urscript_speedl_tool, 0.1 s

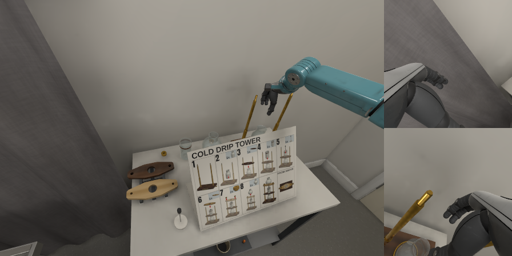R 320 385 563, 0 100 0, 10 0 100, 59, tips 15 10 124, 24 84 125, 6 84 125. L -398 -32 205, 0 100 0, 26 0 -97, 96, tips 15 12 123, 21 -106 124, 4 -106 125. Base. Head -15 42. Camera 652, 0 67 74, 100 0 0

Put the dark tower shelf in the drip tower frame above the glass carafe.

speedl(in_tool([0.179, -0.069, -0.112, -0.01, 0.00, -0.12]), a=5) # right
rq_move(69) # right
set_thumb([0.000, -0.060, 0.000]) # right
set_index([0.000, 0.060, 0.000]) # right
set_middle([0.000, 0.050, 0.000]) # right
speedl(in_tool([0.000, 0.000, 0.000, 0.00, 0.00, 0.00]), a=5) # left
rq_move(0) # left
set_thumb([0.000, 0.000, 0.000]) # left
set_index([0.000, 0.000, 0.000]) # left
set_middle([0.000, 0.000, 0.000]) # left
set_base([0.000, 0.000, 0.00])
set_head([0.00, 0.00])
